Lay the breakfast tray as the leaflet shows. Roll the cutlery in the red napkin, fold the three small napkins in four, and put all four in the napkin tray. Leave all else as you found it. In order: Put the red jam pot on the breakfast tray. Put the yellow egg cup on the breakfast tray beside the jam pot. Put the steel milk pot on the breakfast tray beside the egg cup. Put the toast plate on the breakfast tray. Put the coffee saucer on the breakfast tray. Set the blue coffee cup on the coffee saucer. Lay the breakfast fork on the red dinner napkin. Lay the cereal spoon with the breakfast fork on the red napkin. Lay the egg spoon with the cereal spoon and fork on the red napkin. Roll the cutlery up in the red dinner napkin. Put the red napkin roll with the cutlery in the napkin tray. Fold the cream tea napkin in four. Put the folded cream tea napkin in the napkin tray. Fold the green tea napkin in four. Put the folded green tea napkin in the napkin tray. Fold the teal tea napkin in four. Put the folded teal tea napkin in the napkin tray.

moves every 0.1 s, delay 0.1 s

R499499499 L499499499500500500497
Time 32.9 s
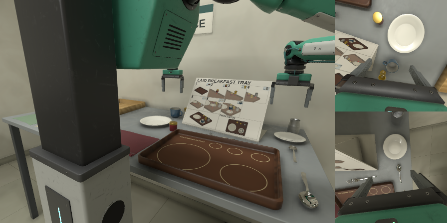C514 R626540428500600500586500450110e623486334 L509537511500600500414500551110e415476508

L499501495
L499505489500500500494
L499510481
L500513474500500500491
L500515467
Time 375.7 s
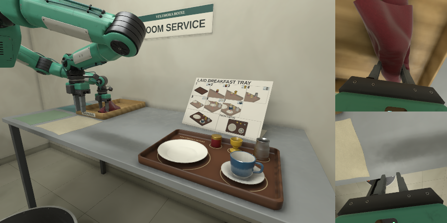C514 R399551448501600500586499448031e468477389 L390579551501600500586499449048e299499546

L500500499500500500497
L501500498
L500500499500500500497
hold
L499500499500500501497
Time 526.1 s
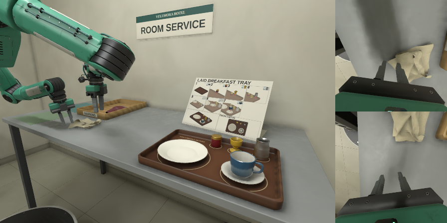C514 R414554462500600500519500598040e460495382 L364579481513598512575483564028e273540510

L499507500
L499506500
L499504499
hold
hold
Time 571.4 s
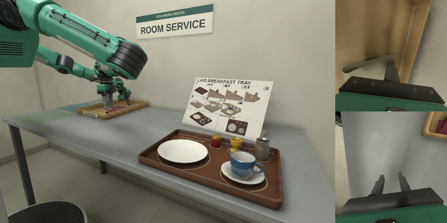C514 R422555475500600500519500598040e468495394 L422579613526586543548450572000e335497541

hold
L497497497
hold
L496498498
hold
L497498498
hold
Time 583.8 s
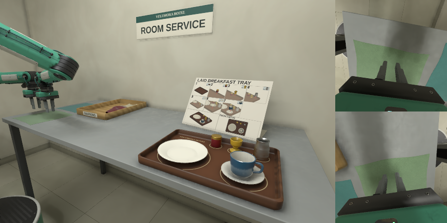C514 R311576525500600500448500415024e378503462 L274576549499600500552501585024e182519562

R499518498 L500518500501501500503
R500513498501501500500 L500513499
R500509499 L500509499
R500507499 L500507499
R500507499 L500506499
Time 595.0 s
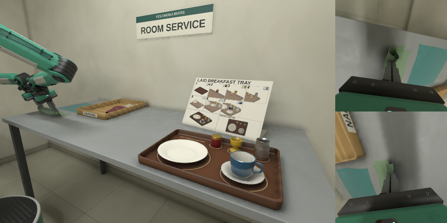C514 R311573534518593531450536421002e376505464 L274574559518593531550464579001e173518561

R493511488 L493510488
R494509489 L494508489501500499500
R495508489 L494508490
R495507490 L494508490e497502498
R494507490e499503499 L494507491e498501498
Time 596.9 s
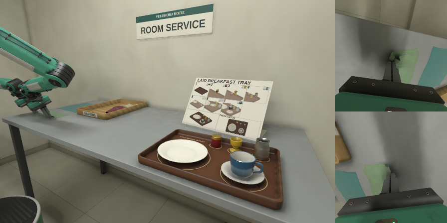C514 R306580527519593532451537422002e374510462 L269581551519593532550463578001e169521557

hold
hold
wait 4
R499495497 L498494498
R498489495 L497489496499500501500
R497486495499500501500 L497486496
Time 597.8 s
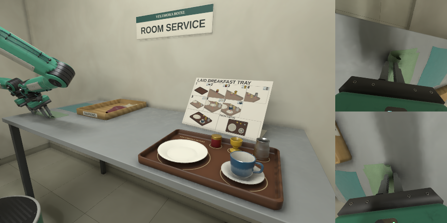C514 R306578526519593532451537421014e374509461 L268579550519593531550463579013e169520558

R497487496498500501503 L499486496498500501503
R499486499496500502500 L499486498496500502500
R500484500494500504500 L500485500494500503500
R501483501494500504500 L501484501494500504500
R501485501494500504503 L502484501494500504503
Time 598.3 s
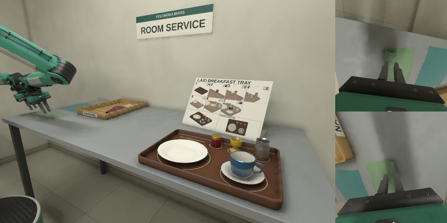C514 R306571526514596525449529419017e376506463 L268571550515596524551472581016e170518560

R501486501494500503500 L501486500494500504500e508493509
R500489501495500503500 L500489500495500503500
R499493500 L500494500
hold
R500499499
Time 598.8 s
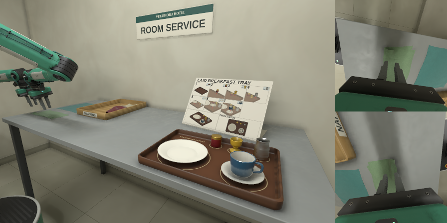C514 R306567526510598518448521417020e377503464 L269567551510598518552479583019e173516563

hold
L500499500
R499499499499497500500 L501499502500503501500
R498499499499494500503 L502498506499507501503
R497498498498491500500 L503498509499511502500
R497497498497488500504 L504497512499514502503
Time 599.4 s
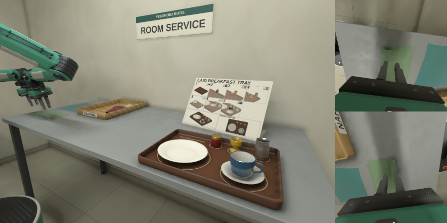C514 R305566526509598517455519413020e377502465 L270567553510598516560481578022e173514564

R496497498497485500500 L505496514499517503500
R495497497496483500506 L506496515498519503500
R495496497496483500500 L506496515498519503500
R495496497496483501500 L506497516498519503504
R495496497496483501500 L506496516499519503500
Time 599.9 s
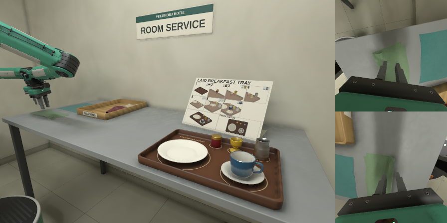C514 R303565525504599513482513402026e378497468 L273565561509599510583487554028e176508570

R495496498496483500504 L506496516499519503500e510486512
R495496497496483500500 L506496516498519503500
R496496497496483500500 L506496516498519503503
R496496497496483501500 L505496516498519503500
R495496497497483501503 L505496516499519503500
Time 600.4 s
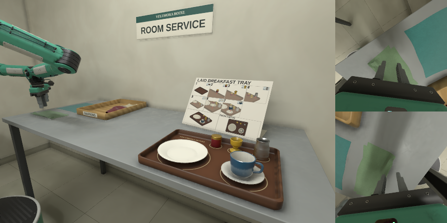C514 R301563525500600506516505402033e379493472 L277564571505600503598495519031e181502575

R496497497497485500500 L505496515499518503500
R496497497497486500500 L505496513499517503503
R497497498497488500500 L504497511499514503500
R498497498498491500500 L503498509499511502500
R498498498498494500500 L502497507499508501500
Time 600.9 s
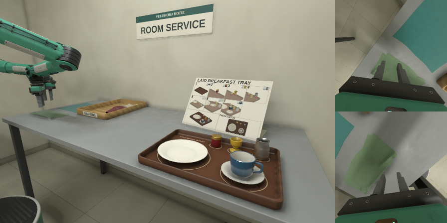C514 R299562524499600501536501407033e378490476 L279563577501600501600499495034e186498578

R498498499499495500500 L502497504500506501500
R494499503500494499500 L500499501500505500500
R488500507501493499500 L500500500500506500500
R480500512502490498500 L498500499499507500500
R474500516503488497503 L498500499499509500500
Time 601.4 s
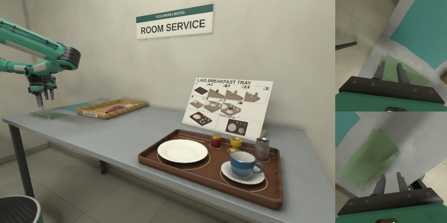C514 R294562527501600501548501412033e374490481 L279562579500600500599500483034e186497578

R469501520503485497500 L498500499499511500500
R465501522503483497500 L498500499499512501500
R465500523504483496500 L498500499499512501500
R466500523504483496500 L498500498498512500500
R469500521503484497500 L498500498498511500500
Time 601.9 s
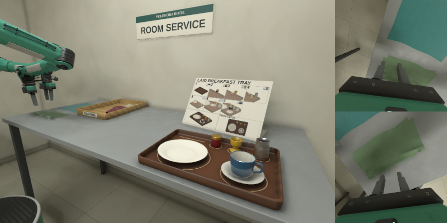C514 R275563540507599509574501432036e358489498 L278563579499600497592500461034e186495579

R472500518503486497500 L499500498499510500500
R476500515503488498500 L500500498500508501500
R480499512503490498500 L499500498500507501500
R486499509502493499500 L499499499499505500500
R490499506501495499500 L500499499499504500500
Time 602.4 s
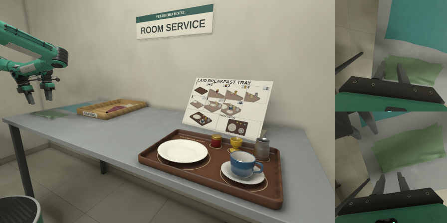C514 R265563547508599514584500446036e346488507 L277563578498600496587500450034e187495579

R495499502 L500499499500502500500
hold
hold
hold
hold
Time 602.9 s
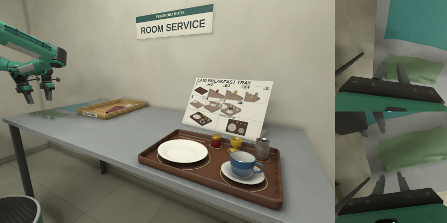C514 R264563548509599514586500448036e344487508 L277563578497600496586500448034e187495580

R495501497501500500500 L502505495
R491502494 L503512492501501500500
R490503492501499499500 L504516489501502499500
R491502493 L504517488501502499497
R494501496501500500500 L504518488501502499500
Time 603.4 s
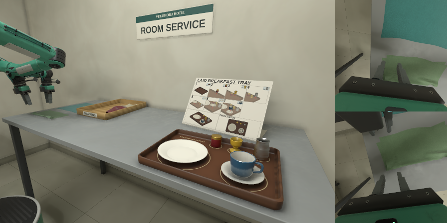C514 R260564546509598515586500449036e341489509 L279570575498600497585500447031e188498578

L504518489
L504517490501502500500
L504515490502502500500
L503512492
L502510494
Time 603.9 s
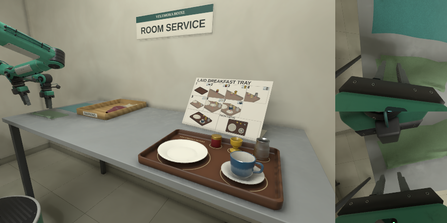C514 R259565546509598516586500449036e341489509 L280579570499600499583500444031e191502576

L501508497
L501507498
L501506499
L500505499
L500503499
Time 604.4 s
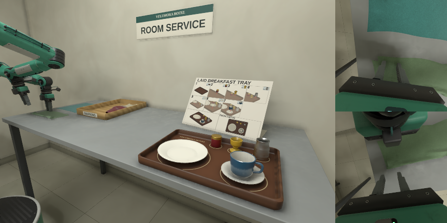C514 R259565546509598516586500449036e341489509 L281583570499600499583500444031e191504575

L500501498
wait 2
L499501498
L497501498500499500500
L496501498500498500500
L496501498500497500500
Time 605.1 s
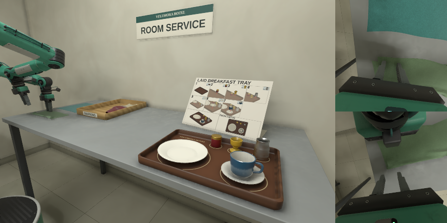C514 R259565546509598516586500449036e341489509 L280583570499600499583500445031e190504574

L496501498
L496501498500498500500
L496501498500498500500
L496501498500498500500e499498501
L496501498500498500500
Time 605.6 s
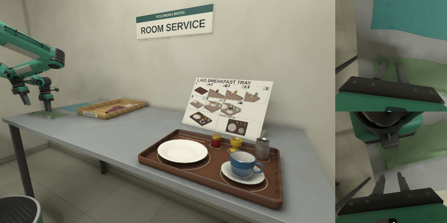C514 R259565546509598516586500449036e341489509 L279583569500600499586500448031e189504574

L496501498500498500500
L496501497500497501500
L496501498
L496501498499498500500
L496501498499498500500
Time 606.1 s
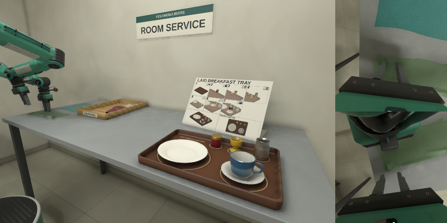C514 R259565546509598516586500449036e341489509 L277583569499600499587500451031e187504574

hold
L498501498
hold
hold
L498497500
L497493502500501500503
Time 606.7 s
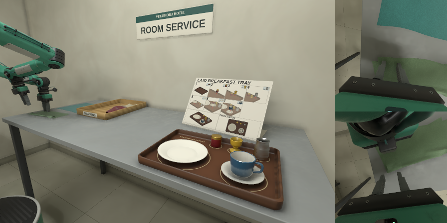C514 R259565546509598516586500449036e341489509 L276582569499600498588500453031e187504575

L497489503500502500503
L497488502499502501500
L498489502
R501499498 L498491502499501500500
L499494500500501500500
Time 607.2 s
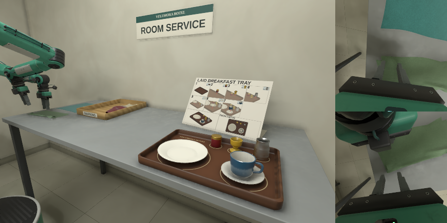C514 R259565546509598516586500449036e341489509 L275578571499600497587500450034e185501576

hold
hold
L500499499
R500500499 L499499499
R499507501499498499500 L495500499499498500500
R497514503499495499497 L491501499498495499503
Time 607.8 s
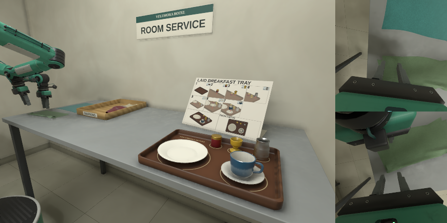C514 R259566546509598515586500449036e340489509 L274577571499600497587500451034e184501576

R496519504499494499500 L488502500497494498500
R495520504499494499500 L487502500497494498500
R496520503498494499500 L489503500497494499500
R497519503498494500500 L492503499498495499500
R498515501499496500500 L495504499
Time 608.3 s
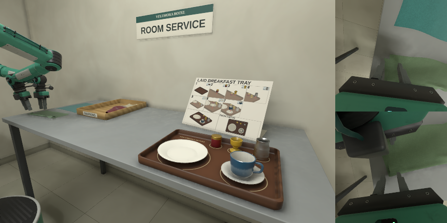C514 R257577549509599513592497460033e335493509 L268579572502600492592495461037e177501575

R499510501500498500500 L497504499500499500500
R500507500 L499505499
R501507499 L500506499
R500508498 L500507498
R500507498 L500506498
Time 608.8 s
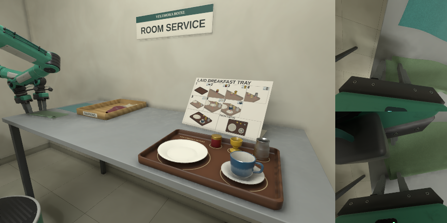C514 R257582549509599513592496461033e333495509 L267582572502600492592495461037e176502574

R500504499 L500503499
hold
hold
R502501499500500500494 L501502499499500500494
R503501499500500500489 L503502498499500500490
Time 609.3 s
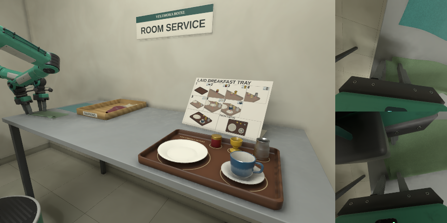C514 R257582549509599513592497461028e333496509 L267583572501600492592495461037e177502574

R504501498 L504502498500500499490
R504501498500500500493 L505502497500500499490
R505501498 L506502497
R505501498500500500495 L507502496
R505501498 L506502496500500499490
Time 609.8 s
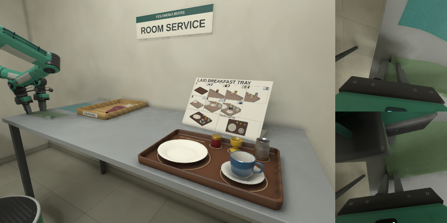C514 R258582548509599513592497461011e334495508 L268583571501600492592496462028e178503574

R504502498500500500496 L506502496500500499490
R504502498 L505502496499500499490
R504502497 L503502497499501499491
R504502497500500499500 L502502498500501500495
R504502498 L503502497500500500500
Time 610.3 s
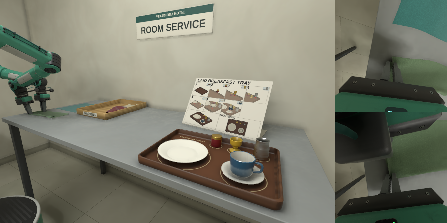C514 R259582548509599513592497461006e336495508 L270583570502600492592495461003e179503574

R503502498
hold
hold
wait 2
R502498498 L501499498
R503495498 L502495498
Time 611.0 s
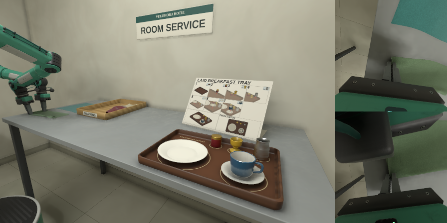C514 R260582548509599513592496462005e336495508 L271583570502600492592494461002e180504574

R503492498500500500495 L502492498
R502490498 L502489498
R501490498 L502489498
R502490498 L502490498
R502491498 L502491498
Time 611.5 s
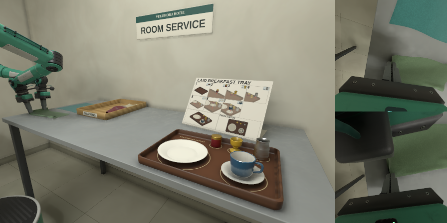C514 R261578547509599513592496462002e338492508 L272578569502600491592494461002e180502574

R502492498 L502491499
R501495498 L502494499
hold
R500499499
hold
R501498499 L501498499
R504493497501500501500 L505493497501500501500
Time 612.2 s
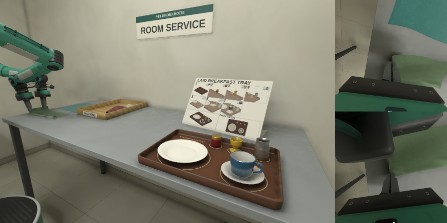C514 R261576547509599513592496462002e339491508 L273576569502600491592494461002e180502575

R509488495501500502500 L509488496501500503500
R512485494501500502500 L512485494501500503500
R513485493501500502500 L513484493501500503500
R513485493501500503500 L513485494502500504500
R514486493501500504500 L514486493502500504500
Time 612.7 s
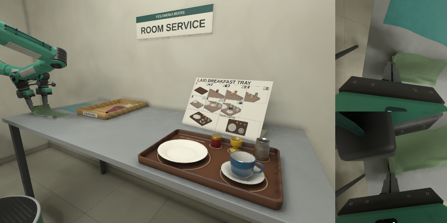C514 R266570545506599515592500462002e348487506 L278570567498600493592499461002e188500577

R516487492501500504500 L516487493502500505500
R517488492502500505500 L517487492502500505500
R518488492502500505500 L518488492502500505500
R518490491502500505500 L518490492502500505500
R518491491503500506500 L518491491503500506500
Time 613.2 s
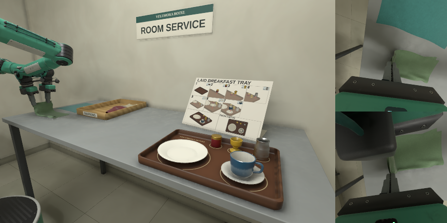C514 R275563542498598518592509462002e361483498 L286564564489599496592509462002e202499577

R518493491503500507500 L518493491503500507500
R519495491502500507500 L519494491503500507500
R519498491502500507500 L519496492503500507500
R518500491503500506500 L518500492503500506500
R516502492503500506500 L517502492503501506500
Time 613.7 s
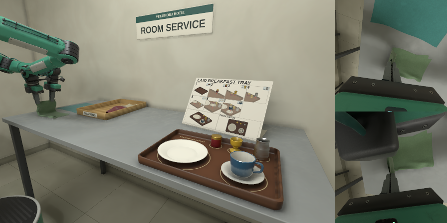C514 R286561537486596523590522463002e374482485 L297561559476597502590523463002e218498575

R516504492502500506500 L516504493503500506500
R516506493502500506500 L516505493502500505500
R515507493502500506500 L515507493502500505500
R514508493502500505500 L514507493503500505500
R513508493502500505500 L513508494503500505500
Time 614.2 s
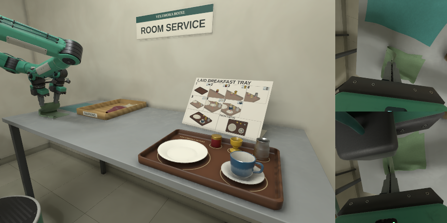C514 R293564534477594526587532464002e383484472 L305564556467594506587532463002e233499569

R512509494502500505500 L512508495502500504500
R510509495502500504500 L510509495501500504500
R509510495502500503500 L509509495501500503500
R509510495502500503500 L509510495502500503500
R509510495501500504500 L509510496502500503500
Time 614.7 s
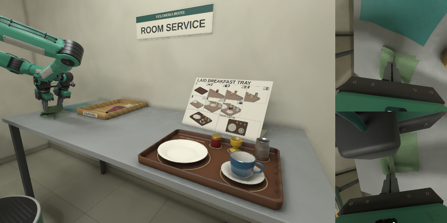C514 R300569531470591530585540465002e387486463 L311569553460591508585540465002e243500562

R508510495501500504500 L508510496502500503500
R508509496502500504500 L508510496502501503500
R507508496 L508509496501501502500
R507508496501500502500 L507507497501500501500
R506507496 L506506497501500501500
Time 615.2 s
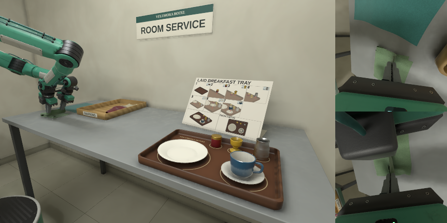C514 R304574529465588532582546466002e389487456 L316575551455589511582546465002e251501555

R506507496500500501500 L506507497
R506507496500500501500 L506507496500500501500
R506507496 L506506496501500501500
R506506497501500501500 L506506497501500501500
R505506497 L506506497
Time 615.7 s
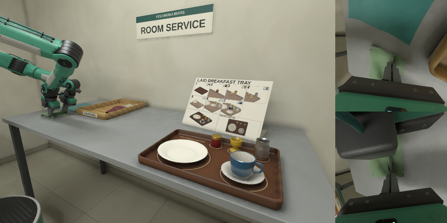C514 R308578527463587533581547466002e390487453 L320579549453588512581548466002e257501549

R503503498500500501500
hold
hold
L498499500500500500500
L499499500
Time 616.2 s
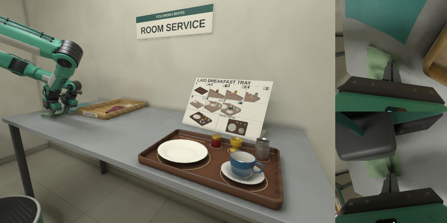C514 R310580527462586533581548466002e390487452 L321580549453587512581548466002e258502548

hold
hold
hold
R497500499 L498499500
hold
R497499499 L498499500
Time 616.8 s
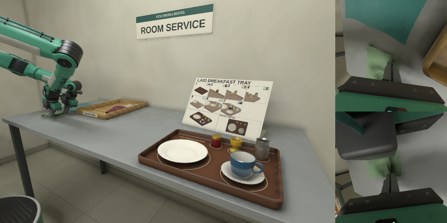C514 R310580527462586533581548466002e390487452 L321580549453587512581548466002e259502547

hold
hold
hold
R498500499500500500513 L499499500500500500512
hold
R499499500
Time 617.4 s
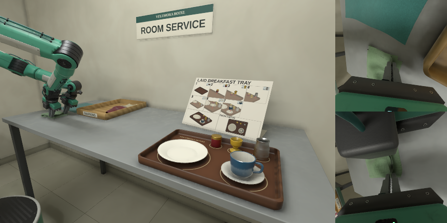C514 R309580527462586533581548466015e390488452 L321580549453587512581548466014e259501547

L498499500
hold
hold
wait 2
R501495499 L501495499
R502490498 L503491498
